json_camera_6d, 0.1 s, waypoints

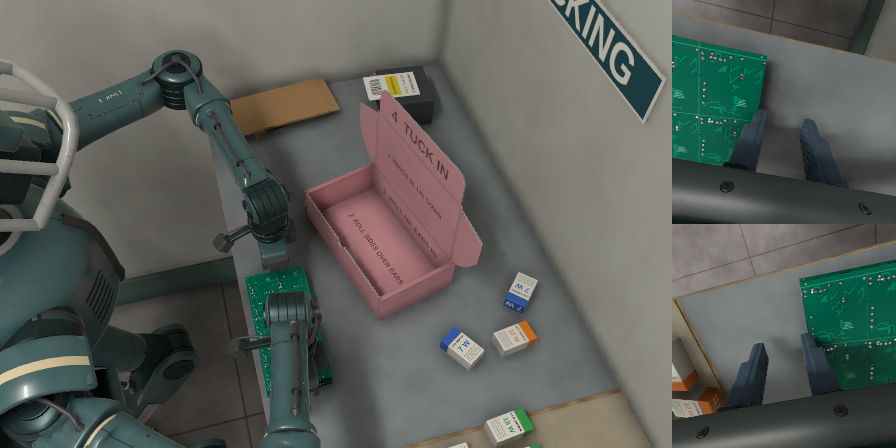R -56 278 1088, 5 73 69, -23 -66 72, 33. L -119 65 1255, -3 48 88, -23 -86 46, 33. Base. Camera 1821, -1 -61 -80
{"right": {"position": [-0.056, 0.278, 1.088], "rotation": [-0.971, 0.197, -0.137, -0.234, -0.658, 0.715], "gripper": 0.033}, "left": {"position": [-0.119, 0.065, 1.255], "rotation": [-0.974, 0.182, -0.136, -0.225, -0.857, 0.464], "gripper": 0.033}, "base": [0.000, 0.000, 0.000]}

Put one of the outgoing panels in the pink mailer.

{"right": {"position": [-0.057, 0.273, 1.088], "rotation": [-0.970, 0.201, -0.139, -0.239, -0.666, 0.707], "gripper": 0.035}, "left": {"position": [-0.118, 0.066, 1.249], "rotation": [-0.975, 0.179, -0.132, -0.220, -0.852, 0.474], "gripper": 0.035}, "base": [0.000, 0.000, 0.000]}
